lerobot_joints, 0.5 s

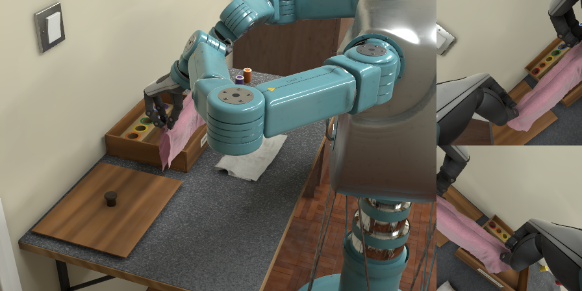R joints 87 4 -78 97 42 -100 83, 503 53 200, -1 0 -100, 100 -1 -1, 0, tips 16 35 122, 20 49 123, 4 43 124. L joints 98 60 -89 124 56 -75 68, 503 237 200, 0 0 -100, -100 0 0, 0, tips 14 -33 123, 19 -45 124, 4 -43 123. Torso joints 277. Base. Camera -9 1256 845, 30 -80 -53, -93 -36 1
{"right_j1.pos": 87.3, "right_j2.pos": 4.2, "right_j3.pos": -77.8, "right_j4.pos": 96.8, "right_j5.pos": 42.4, "right_j6.pos": -100.3, "right_j7.pos": 83.1, "right_grip.pos": 0, "right_thumb_x.pos": 16.1, "right_thumb_y.pos": 35.3, "right_thumb_z.pos": 122.4, "right_index_x.pos": 20.0, "right_index_y.pos": 48.9, "right_index_z.pos": 122.7, "right_middle_x.pos": 3.7, "right_middle_y.pos": 43.2, "right_middle_z.pos": 123.8, "left_j1.pos": 97.6, "left_j2.pos": 60.2, "left_j3.pos": -88.6, "left_j4.pos": 123.9, "left_j5.pos": 55.6, "left_j6.pos": -75.2, "left_j7.pos": 68.1, "left_grip.pos": 0, "left_thumb_x.pos": 14.0, "left_thumb_y.pos": -32.5, "left_thumb_z.pos": 123.3, "left_index_x.pos": 19.0, "left_index_y.pos": -45.3, "left_index_z.pos": 123.7, "left_middle_x.pos": 4.0, "left_middle_y.pos": -43.0, "left_middle_z.pos": 123.2, "t1.pos": 276.5, "forward.pos": 0.0, "left.pos": 0.0, "turn_left.pos": 0.0}

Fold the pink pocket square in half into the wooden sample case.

{"right_j1.pos": 86.0, "right_j2.pos": 12.8, "right_j3.pos": -76.3, "right_j4.pos": 103.5, "right_j5.pos": 42.9, "right_j6.pos": -99.5, "right_j7.pos": 80.8, "right_grip.pos": 0, "right_thumb_x.pos": 16.4, "right_thumb_y.pos": 45.0, "right_thumb_z.pos": 119.2, "right_index_x.pos": 19.9, "right_index_y.pos": 43.9, "right_index_z.pos": 120.4, "right_middle_x.pos": 4.3, "right_middle_y.pos": 40.8, "right_middle_z.pos": 122.4, "left_j1.pos": 96.7, "left_j2.pos": 50.9, "left_j3.pos": -88.1, "left_j4.pos": 121.7, "left_j5.pos": 53.7, "left_j6.pos": -79.6, "left_j7.pos": 74.0, "left_grip.pos": 0, "left_thumb_x.pos": 16.7, "left_thumb_y.pos": -47.1, "left_thumb_z.pos": 118.9, "left_index_x.pos": 19.2, "left_index_y.pos": -35.6, "left_index_z.pos": 120.0, "left_middle_x.pos": 4.5, "left_middle_y.pos": -40.2, "left_middle_z.pos": 121.5, "t1.pos": 276.5, "forward.pos": -0.1, "left.pos": 0.1, "turn_left.pos": 0.0}
